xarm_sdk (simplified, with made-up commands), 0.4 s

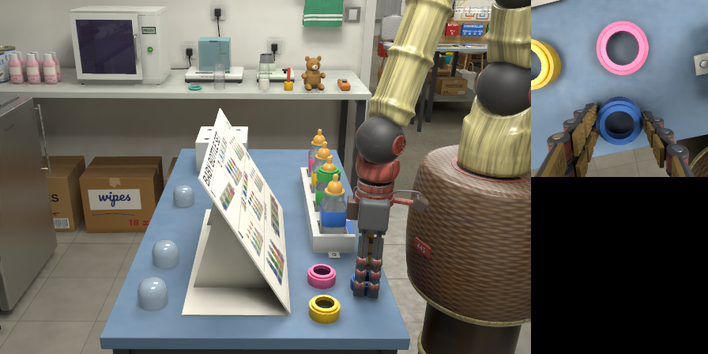R 451 155 23, 0 0 -100, -50 -87 0, 54. Base. Camera 924 867 578, -32 -86 -39, -94 35 1
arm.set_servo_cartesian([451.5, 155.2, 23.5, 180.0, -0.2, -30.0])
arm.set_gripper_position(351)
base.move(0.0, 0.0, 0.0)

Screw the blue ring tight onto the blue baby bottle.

arm.set_servo_cartesian([451.8, 155.0, 24.8, 179.9, -0.1, -30.0])
arm.set_gripper_position(268)
base.move(0.1, 0.0, 0.0)
